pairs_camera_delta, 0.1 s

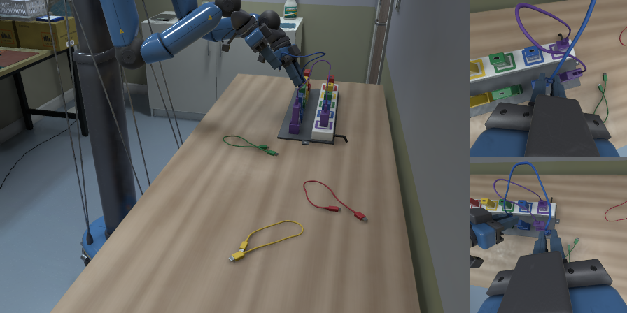R 122 -283 1305, 64 67 37, 2 47 -88, 12. L 218 -256 1464, 46 88 5, -61 36 -70, 16. Base. Camera 1478, 0 -88 -48

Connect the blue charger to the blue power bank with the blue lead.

R: position x=+34 y=+17 z=+30 rotation rx=+0.0 ry=+1.3 rz=+0.7 grip=-11 | L: position x=+42 y=+8 z=+0 rotation rx=+0.1 ry=-7.9 rz=-4.8 grip=-16 | base forward=+0 left=+0 turn_left=+0.0
